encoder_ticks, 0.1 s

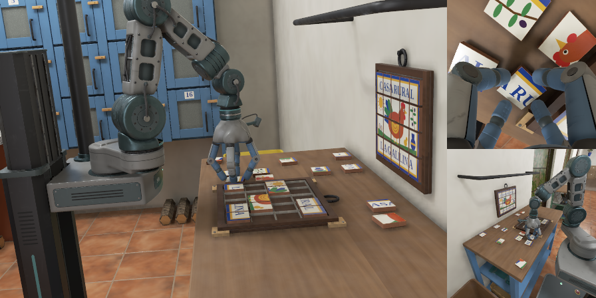R joints 53 -79 4 138 0 38 125, 392 -18 846, 0 0 -100, -16 -99 0, 46, tips 0 -33 158, 33 0 158, 0 32 157, -33 0 157. Torso joints 539. Base. Camera 354 -1337 1224, 1 97 -22, 100 -3 -8
2653,1144,2092,3616,2049,2484,3475,46,0,-33,158,33,0,158,0,32,157,-33,0,157,539,0,0,2048

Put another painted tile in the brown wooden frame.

2654,1143,2091,3617,2049,2483,3475,38,0,-27,158,26,0,158,0,26,157,-27,0,157,539,0,0,2048
